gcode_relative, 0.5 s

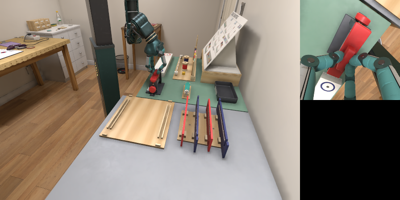R 84 -321 102, 0 0 -100, -79 61 0, 7, tips 0 -21 152, 6 4 147, -6 4 147. Base. Camera -255 -1058 454, 33 77 -55, 92 -39 0

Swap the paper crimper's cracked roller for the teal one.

G91 G1 X-0.7 Y0.3 Z15.3 A0.0 B0.0 C0.0 S35.4
M100 (thumb) 0.0 0.5 -1.5
M100 (index) 1.5 -1.0 1.0
M100 (middle) -1.5 -1.0 1.0
